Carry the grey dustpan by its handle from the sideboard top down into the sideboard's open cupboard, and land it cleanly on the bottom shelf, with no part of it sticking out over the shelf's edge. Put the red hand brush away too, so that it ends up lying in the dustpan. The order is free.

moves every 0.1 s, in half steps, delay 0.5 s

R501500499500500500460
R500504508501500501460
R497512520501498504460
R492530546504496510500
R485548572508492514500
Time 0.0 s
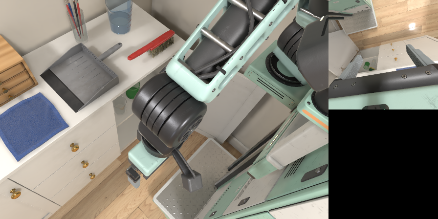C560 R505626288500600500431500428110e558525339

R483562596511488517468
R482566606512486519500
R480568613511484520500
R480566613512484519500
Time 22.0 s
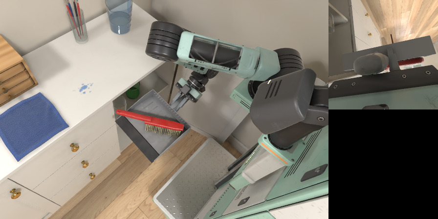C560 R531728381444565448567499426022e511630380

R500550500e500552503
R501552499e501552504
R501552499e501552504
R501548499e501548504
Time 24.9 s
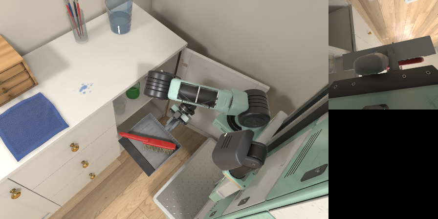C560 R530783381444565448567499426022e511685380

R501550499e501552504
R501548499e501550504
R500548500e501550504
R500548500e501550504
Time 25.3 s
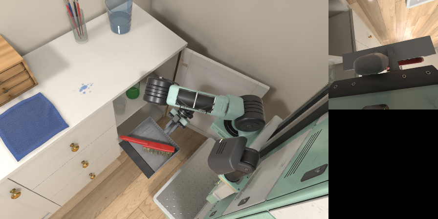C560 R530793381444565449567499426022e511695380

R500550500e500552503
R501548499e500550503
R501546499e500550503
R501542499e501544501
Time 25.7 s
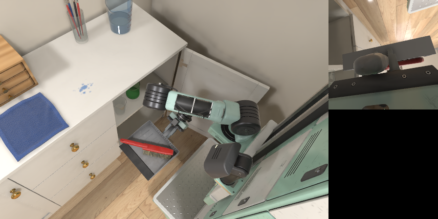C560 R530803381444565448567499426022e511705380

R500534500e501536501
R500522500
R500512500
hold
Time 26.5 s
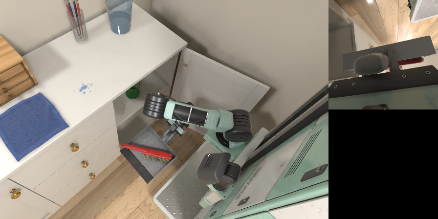C560 R530818381444564448567499426022e511720380

R507502502498504504500
R514508506497508503500e502516528
R520514509496512504500e507522548
R526520516496518504500e513526578
R531524523497524506500
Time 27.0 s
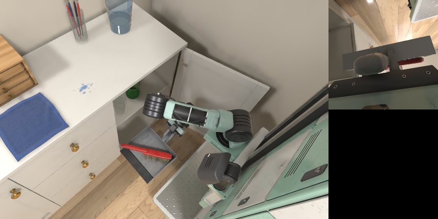C560 R531818381443564449567500426022e511721381

R530532535497530506500
R527542543496534504500e538552613
R520542556496538504500
R508538567497542506500
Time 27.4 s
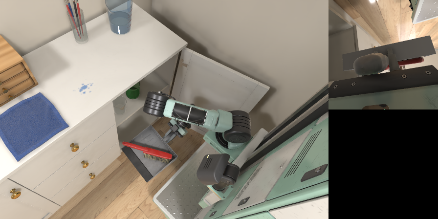C560 R534821382439564453561500421022e512725388

R494538575497542506500
R481532582497542506500
R467530590498540504500e547482576
R458528592498540504500
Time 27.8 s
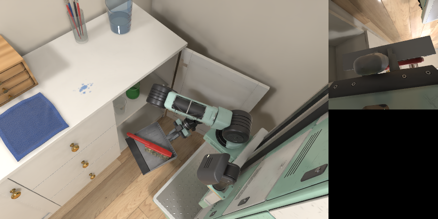C560 R539829390430563467543500410022e518733407

R447530592498540504500
R441536586498542504500
R434538579500542506500
R430542572500540506500
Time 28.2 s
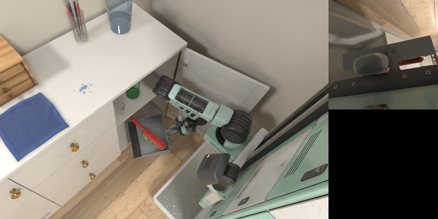C560 R536836405423562487516500401022e526735419

R423548562500540506500
R421552553500540506500
R414560543501540504500
R410564536501538504500
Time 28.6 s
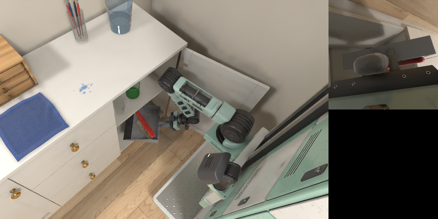C560 R525843422423563509487499401022e530732426

R404564533501538504500
R407558533503534506500
R413550533503530506500
R420542535503524506500
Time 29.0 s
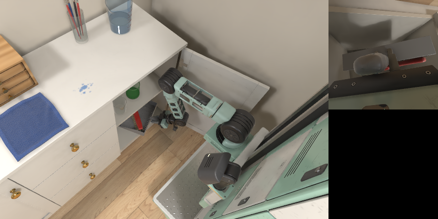C560 R511854433428563530461499408022e530736425

R430534534501518504500
R438530534503512503500
R448524530504508504500
R457518527
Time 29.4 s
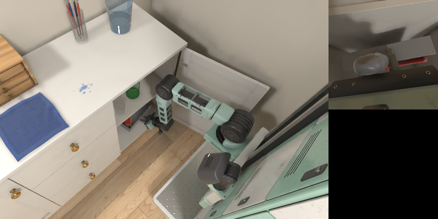C560 R494867440438563546440499420022e527744420

R467514523504502504500
R474510519
R484512512503500503500
R493512504501500501500
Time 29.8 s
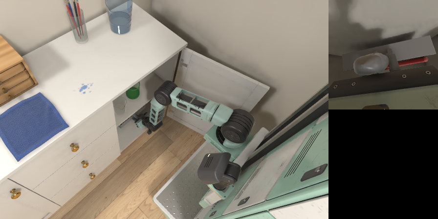C560 R482873447443564552431498427022e527751417

R499510501500500500500
R501508499
hold
R501500499504500504500
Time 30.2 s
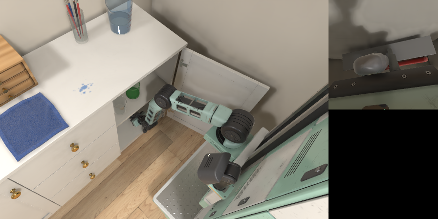C560 R477877450443563553431498428022e527756416

R499498499
hold
hold
hold
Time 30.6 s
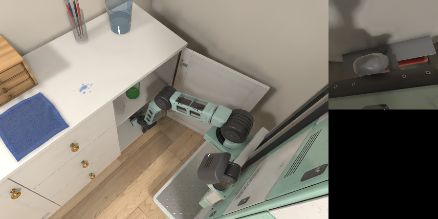C560 R477879451445564553431499428022e528758415

R499500501503500500530
hold
R500500500
R501500499501500501500
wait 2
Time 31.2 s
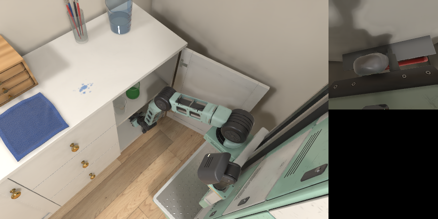C560 R477879451444564553431500428022e527758415

R503500497
R509494492
R516486485
R530470471
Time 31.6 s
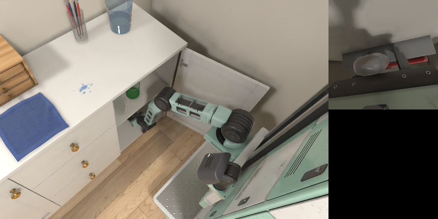C560 R476879451445564554431500428052e527758415

R542454460
R557444446
R564446439
R571452433
R574460430
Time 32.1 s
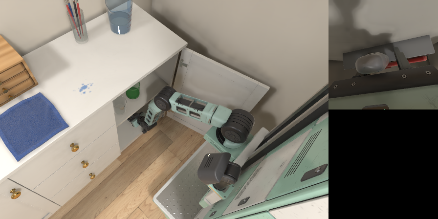C560 R478878449444564554431500428052e527755415

R571468433
R564476439
R548482455
R532488470
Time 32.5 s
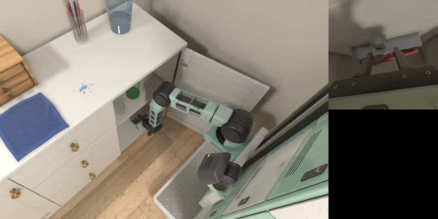C560 R489868439444563554431500428052e524745415

R516494485
hold
hold
R500498500
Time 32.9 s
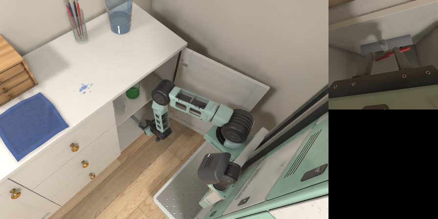C560 R501862427444563554431500428052e522742413

hold
hold
hold
R500498503
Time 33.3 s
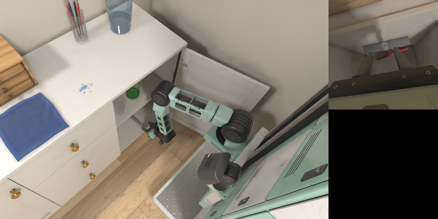C560 R504861424444563554431500428052e522743412

hold
hold
hold
hold
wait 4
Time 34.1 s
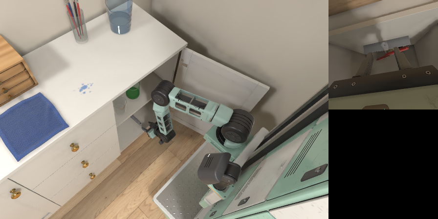C560 R504861424444563554431500428052e522742413

hold
hold
hold
hold
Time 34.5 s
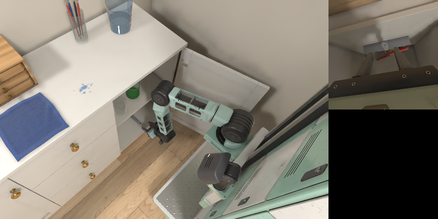C560 R504861424444563554431500428052e522742413

hold
hold
hold
hold
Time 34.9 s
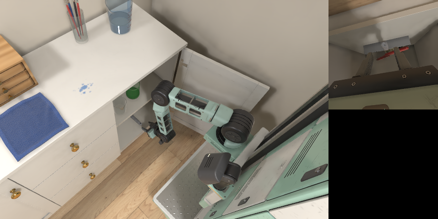C560 R504861424444563554431500428052e522742413

done
